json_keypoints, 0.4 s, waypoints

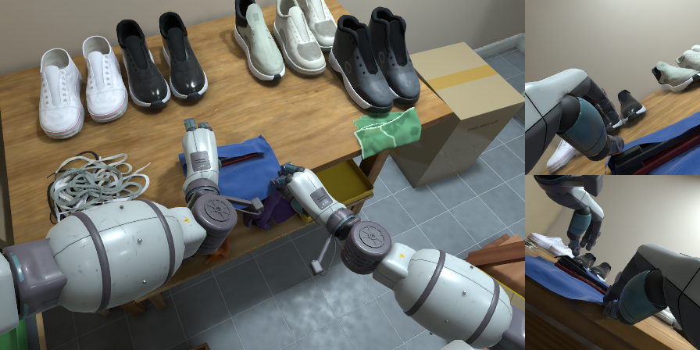R 559 -26 778, 75 14 -65, 64 11 76, 0, tips 21 47 154, 30 64 155, 5 61 155. L 693 113 845, 70 -13 -70, -69 13 -71, 28, tips 21 -34 153, 29 -82 155, 6 -83 155. Base. Camera 169 220 1495, 50 -25 -83, -43 -90 1
{"right": {"points": [469.5, -42.1, 855.6, 552.9, -26.7, 770.1, 565.6, -24.4, 785.3], "thumb": [21.2, 46.7, 154.2], "index": [30.1, 64.5, 155.5], "middle": [5.4, 61.0, 154.6]}, "left": {"points": [608.1, 128.7, 929.2, 676.0, 116.6, 828.0, 709.2, 110.4, 862.5], "thumb": [21.5, -33.7, 153.4], "index": [29.4, -82.2, 154.9], "middle": [5.5, -82.7, 155.0]}, "base": [0.0, 0.0, 0.000]}

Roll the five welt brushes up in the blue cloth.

{"right": {"points": [469.4, -42.3, 854.9, 552.7, -26.8, 769.3, 565.5, -24.6, 784.5], "thumb": [23.0, 63.9, 148.3], "index": [29.3, 51.2, 150.4], "middle": [6.4, 56.0, 151.9]}, "left": {"points": [643.6, 122.0, 915.3, 709.7, 110.5, 812.8, 743.9, 104.2, 847.3], "thumb": [21.6, -33.4, 153.7]}, "base": [0.1, 0.0, 0.000]}
